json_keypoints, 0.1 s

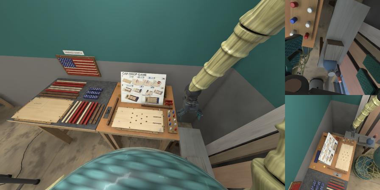R 528 -253 1010, -17 -20 -97, 7 -98 19, 112. Base. Camera 130 12 1604, 69 11 -72, 16 -99 0
{"arm": {"points": [548.2, -229.3, 1125.5, 523.3, -188.8, 997.1, 533.0, -317.9, 1022.2]}, "base": [0.0, 0.0, 0.000]}

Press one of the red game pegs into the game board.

{"arm": {"points": [547.6, -189.2, 1122.5, 530.0, -140.8, 995.6, 539.5, -271.2, 1013.1]}, "base": [0.1, 0.0, 0.000]}
